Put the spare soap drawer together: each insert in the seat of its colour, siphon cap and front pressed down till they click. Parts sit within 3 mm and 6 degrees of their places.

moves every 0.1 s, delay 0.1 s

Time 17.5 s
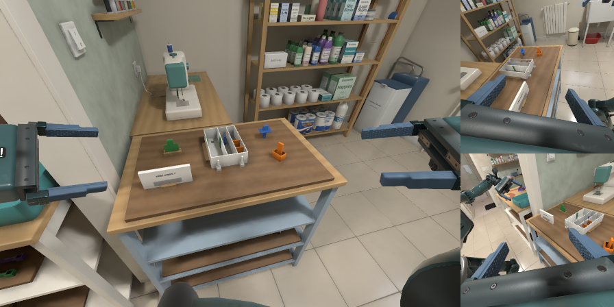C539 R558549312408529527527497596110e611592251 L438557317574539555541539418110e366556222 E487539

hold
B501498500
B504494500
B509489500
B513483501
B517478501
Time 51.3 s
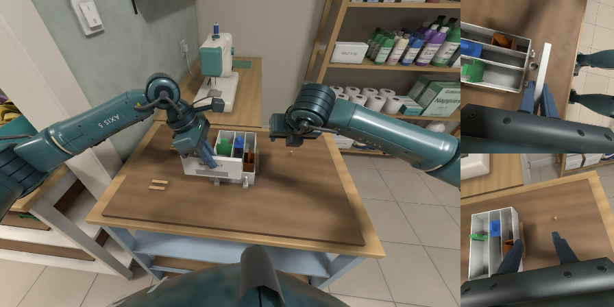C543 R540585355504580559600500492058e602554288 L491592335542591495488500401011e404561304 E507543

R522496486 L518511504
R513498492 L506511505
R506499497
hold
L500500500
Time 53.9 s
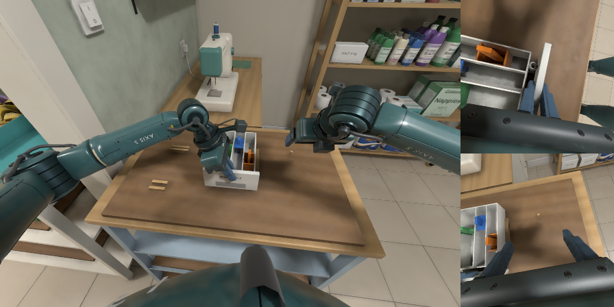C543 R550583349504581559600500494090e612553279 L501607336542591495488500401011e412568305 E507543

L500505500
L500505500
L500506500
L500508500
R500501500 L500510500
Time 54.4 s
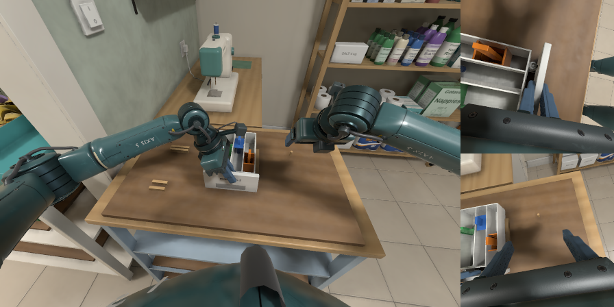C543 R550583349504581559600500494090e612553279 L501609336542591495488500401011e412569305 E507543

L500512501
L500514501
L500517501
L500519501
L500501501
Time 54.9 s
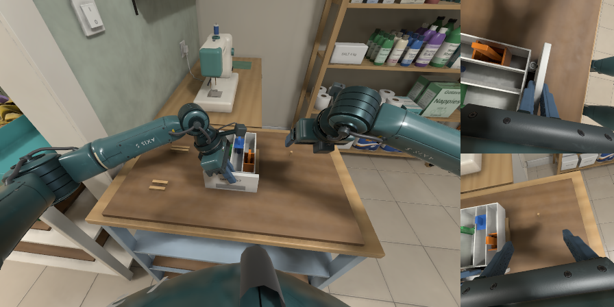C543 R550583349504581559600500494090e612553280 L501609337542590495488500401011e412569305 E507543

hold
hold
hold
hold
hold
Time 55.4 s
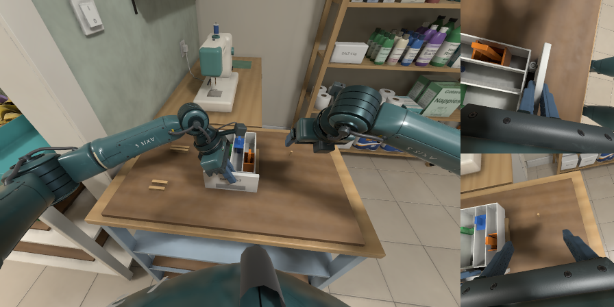C543 R550583348504581559600500494090e612553279 L501609336543590495488500401011e412569305 E507543

L500500500500500500500
hold
hold
hold
L500500500500500500510
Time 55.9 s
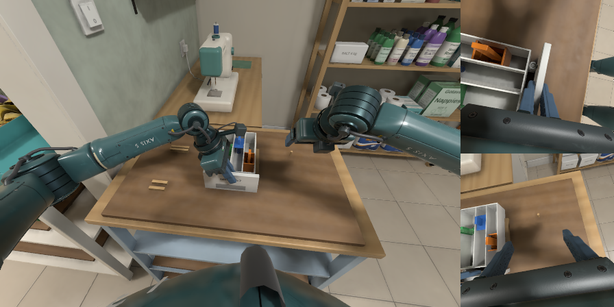C543 R550583348504581559600500494090e612553279 L501609336543590495488500401011e412569305 E507543

L500500500500500500505
hold
hold
L500499500
L498489501500500501500
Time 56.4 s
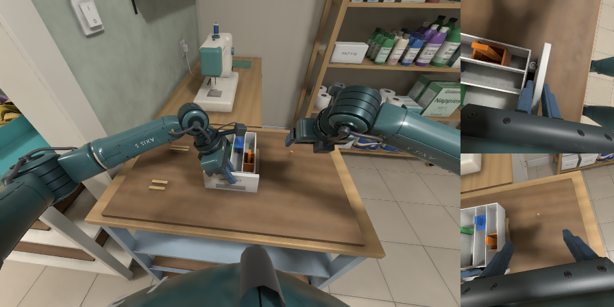C543 R550583348504581559600500494090e612553279 L501609336543590495488500401016e412569305 E507543

L496478501
L491472500500499501500
L485472498500497500500
L472475497500495500500
L459480496500493500540
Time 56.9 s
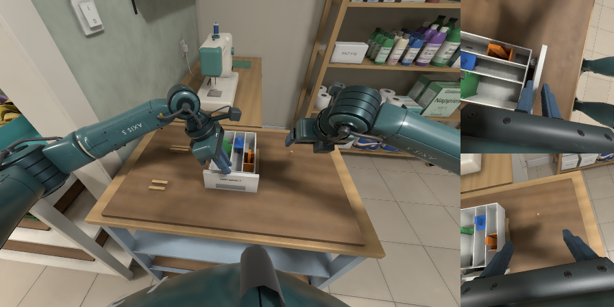C543 R550583348504581559600500494090e612553279 L496597336542591496491500400016e409564305 E507543

L451483495499491500540
L448484495499490500540
L453487495500491501540
L461489495500492501540
L471491496500494500540
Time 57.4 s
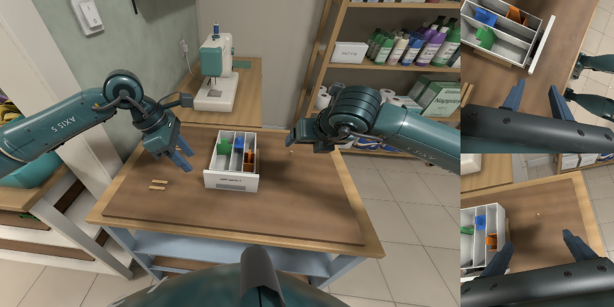C543 R550583348504581559600500494090e612553279 L471588333542591503507500400048e389558293 E507543

L480494498500496500537
L490498500
hold
L500500500
hold
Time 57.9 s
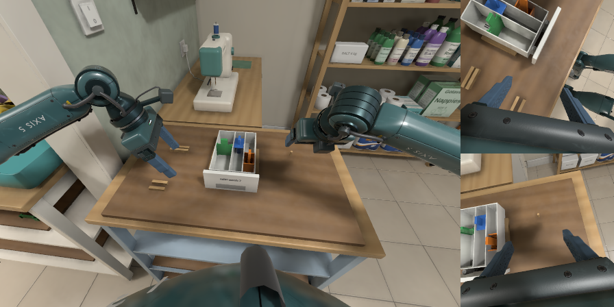C543 R550583348504581559600500494090e612553279 L464586333541591505512500401090e382555287 E507543

hold
hold
hold
hold
hold
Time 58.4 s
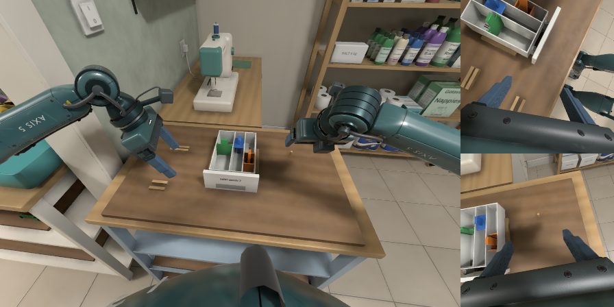C543 R550583348504581559600500494090e612553279 L464586333541591505512500401090e383555287 E507543

hold
hold
hold
hold
hold
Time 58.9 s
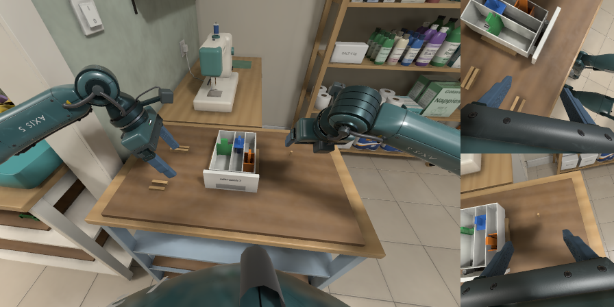C543 R550583348504581559600500494090e612553279 L464586333541591505512500401090e383555287 E507543

done
